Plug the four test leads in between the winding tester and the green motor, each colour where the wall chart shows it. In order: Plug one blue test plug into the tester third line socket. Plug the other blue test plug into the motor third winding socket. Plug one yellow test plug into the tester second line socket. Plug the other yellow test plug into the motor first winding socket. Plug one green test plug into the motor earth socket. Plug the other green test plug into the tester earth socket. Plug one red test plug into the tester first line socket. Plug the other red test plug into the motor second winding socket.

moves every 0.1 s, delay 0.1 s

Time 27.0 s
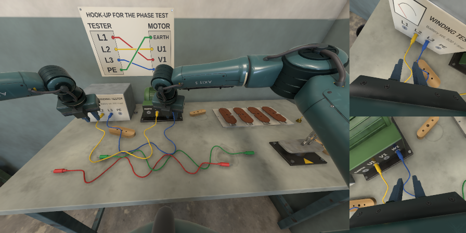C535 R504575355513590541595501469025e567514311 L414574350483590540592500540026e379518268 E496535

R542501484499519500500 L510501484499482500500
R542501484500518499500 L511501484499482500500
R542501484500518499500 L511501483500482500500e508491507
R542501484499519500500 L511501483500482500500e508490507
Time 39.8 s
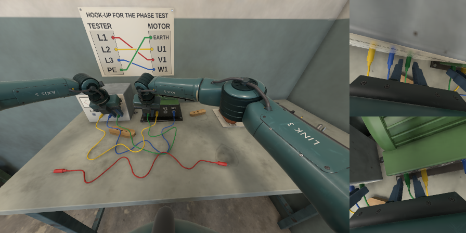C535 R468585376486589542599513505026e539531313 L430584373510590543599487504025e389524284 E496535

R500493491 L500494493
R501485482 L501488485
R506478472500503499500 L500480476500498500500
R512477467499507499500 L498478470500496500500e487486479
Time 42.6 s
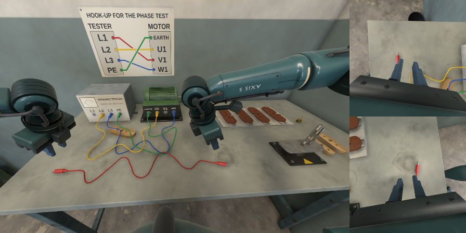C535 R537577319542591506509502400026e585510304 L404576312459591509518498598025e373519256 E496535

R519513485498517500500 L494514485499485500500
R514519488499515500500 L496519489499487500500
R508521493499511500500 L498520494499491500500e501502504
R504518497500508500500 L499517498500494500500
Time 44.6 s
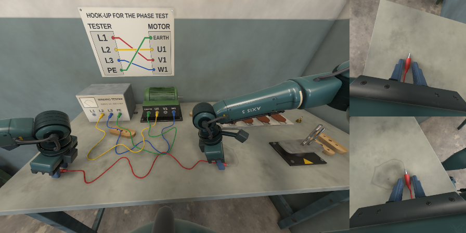C535 R544595312541591490477500403016e590519305 L402595305458591498495500600016e372527258 E496535

hold
hold
hold
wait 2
R500488500500497500500 L500490500500503500500
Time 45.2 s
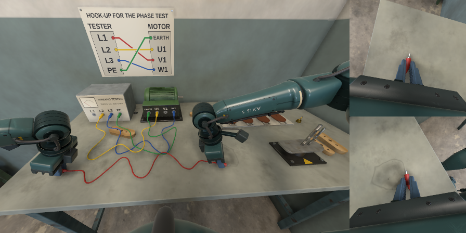C535 R544595312541591490477500403011e590519305 L402595306458591498495500600011e372527258 E496535

R500475501500493500500 L500480501500506500500
R498463503500489500500 L500469502500508500500
R496458505500486500500 L500463504500511500500
R492461508500483500500 L500463507500514500500
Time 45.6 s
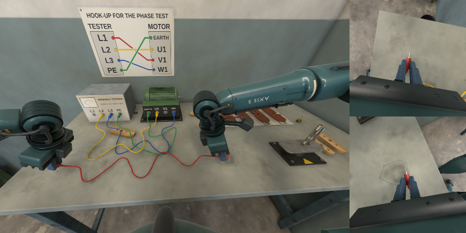C535 R543584313542591495489500401011e591515303 L402585306458591502504500600011e371526255 E496535

R488470512500482499500 L499468510500515500500
R484482515500482499500 L498476514499515500500e501492497
R481491518500482500500 L498484517500516500500e502493499
R479497519500481500500 L498492520500516501500
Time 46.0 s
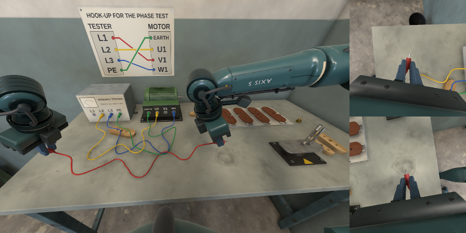C535 R537572320542591508519500402011e586509303 L402572312460591513530500596011e371522252 E496535

R478500520500481500500 L498498521500516500500
R478501520501482500500 L498500522500516500500
R478501520501482500500 L498501521501516500500
R478501519500481500500 L498501521501516500500
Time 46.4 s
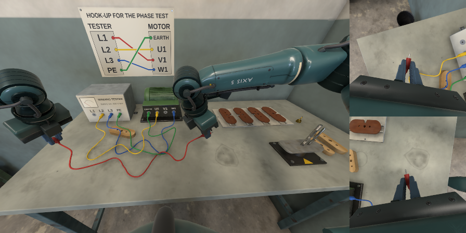C535 R529572327539590518542500409011e580509305 L401572320463591520549500587011e371522253 E496535

R477501519500481501500e486500504 L498500521500516500500
R477501519500482501500 L498500521500516500500
R478501519501482500500 L498500521500516500500
R477501519501482500500 L498501521501516500500
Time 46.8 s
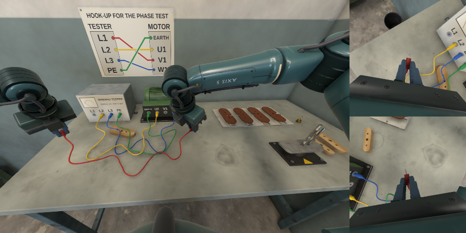C535 R519573336532591527565500424011e574510307 L400572329469591529568500573011e371523254 E496535

R477501519500482500500 L499501521501516500500
R477501519500481500500 L499501520500515500500
R477500519501481500500 L499500520500515500500
R477500519500482501500 L499500521500516500500e503497505
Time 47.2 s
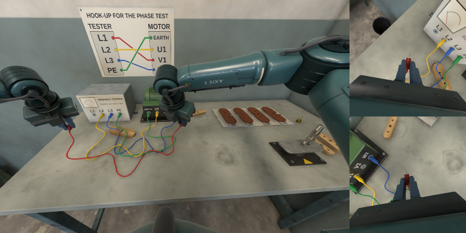C535 R509573344524591535583499445011e569512309 L399572338477591535584500555011e372523256 E496535

R477500518500482501500 L499500521500516500500
R477501518501482500500 L499500520500516500500
R477501519501481500500 L499501520501516500500
R477503519500481500500 L499505522501516500500
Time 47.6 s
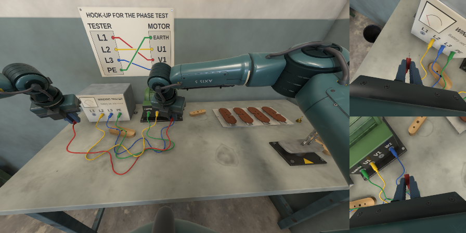C535 R499573352513591540595500469011e564514311 L399572347486591540594500533011e373522258 E496535

R479505521500482500500 L499509524500515500500
R482514524500483500500 L499516525500514500500
R487521526501484500500 L500521524500513500500
R492522522501488500500 L500519519500509500500
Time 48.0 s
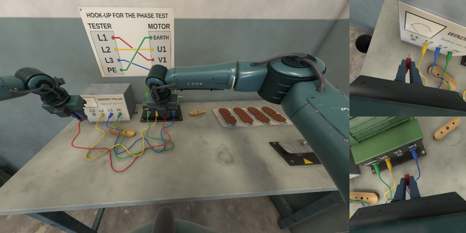C535 R491577362502591542600499495011e559519313 L399577357495591542599500512011e375524264 E496535

R497517515500493501500 L500513513500505500500
R500509508 L500507506
L500503501501501500500
R500500500
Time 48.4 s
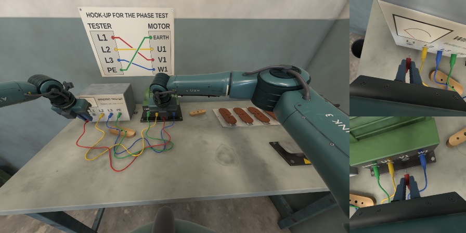C535 R489583367498591542600500505011e558525314 L399582362498591542600500505011e377526268 E496535

hold
hold
R502502507499500500500 L497502507
R504504514498500499500 L495504513
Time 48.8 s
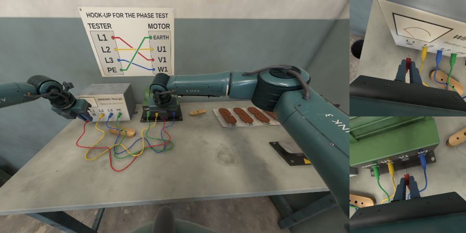C535 R490583369498591542600500504011e558525314 L398583363498590543600500505011e377526269 E496535

R503504514 L497504513
R501502510 L498502509
R500499508 L499500508500500500500e506496508
R500500508 L500500508
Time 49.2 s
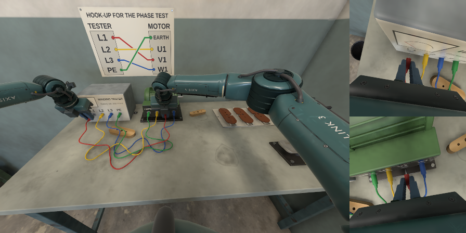C535 R490584374499591540600499505011e556527315 L397584368498591542600500504011e380526273 E496535

R499500509 L500499509
R500500511 L500500511
R500500513 L499500513
R500500513 L500500513
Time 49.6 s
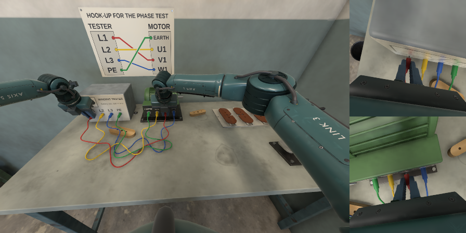C535 R490584377499592539600500505011e554528315 L397584371498591541600500505011e381526276 E496535

R500501512 L500500512
R500501510502500501500 L500500509
hold
hold
R500500505 L500500506
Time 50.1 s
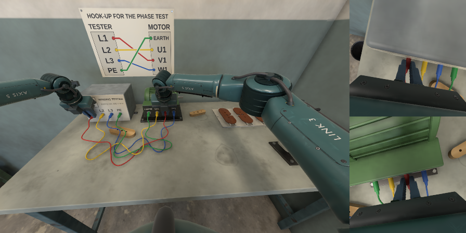C535 R490585378499592539600500505011e552529316 L397584372498592540600500505011e383526278 E496535

R500500502 L500500503
R500500500 L500500501
R500500498 L500500499
R500500498
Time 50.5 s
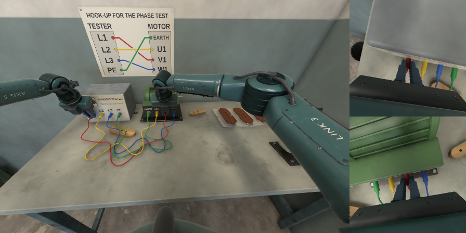C535 R490584377498592540600500505011e554528315 L397584371498591542600500505011e382526276 E496535

L500499499
hold
hold
R500500498499500500515 L500499499500500500515
hold
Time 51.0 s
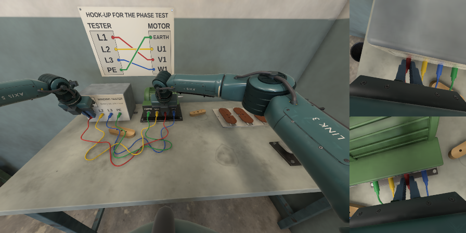C535 R490585377498591541600500505011e554528315 L397584371498591542600500505011e382526275 E496535

hold
R500500499
L500501500
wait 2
R500493493 L500494493
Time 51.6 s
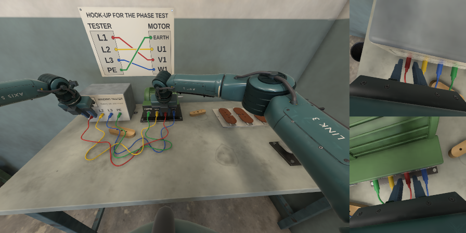C535 R490585377498592540600500504026e554528315 L397584371498591542600500505026e382526276 E496535

R501486484 L500487485
R504478475 L500479477
R508472471 L498475472
R514469471 L495470471
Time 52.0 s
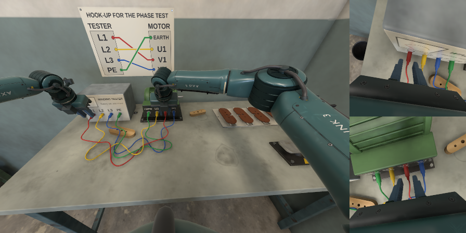C535 R491579370498592540600500505026e558524314 L397579365498591542600500505026e378524270 E496535

R521467473 L490467471
R527467477e531477488 L487465473
R530468479 L485465475
R529470481 L484468477
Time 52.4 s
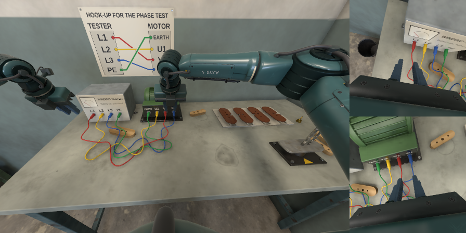C535 R499565359498591541600501505026e570514310 L393565353498590543600500505026e373523258 E496535

R526473483 L486472480
R520479487 L490479485
R514486492 L493486490
R506493496 L496494495
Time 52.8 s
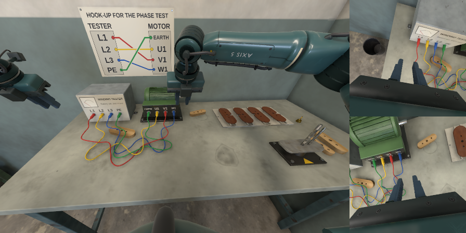C535 R510553351498591540600501505026e582508304 L387552344498590543600500504026e370523251 E496535

hold
R500500500
hold
L500500500
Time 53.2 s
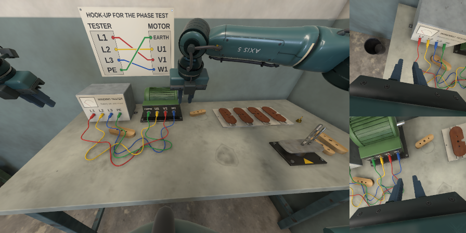C535 R511552350498592540600500505026e582508304 L387551343498591542600500505026e370523250 E496535

hold
hold
hold
hold
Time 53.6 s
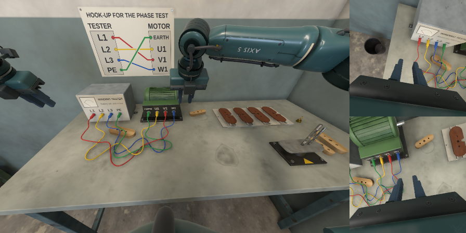C535 R511552350498592540600500505026e582508304 L387551343498591542600500505026e370523250 E496535

hold
hold
hold
hold
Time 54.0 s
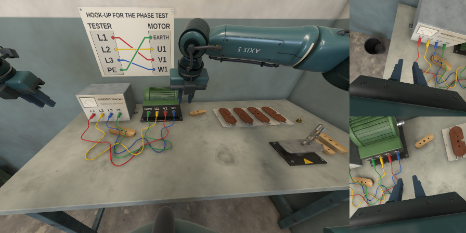C535 R511552350498592540600500505026e582508304 L387551343498591542600500505026e370523250 E496535

done
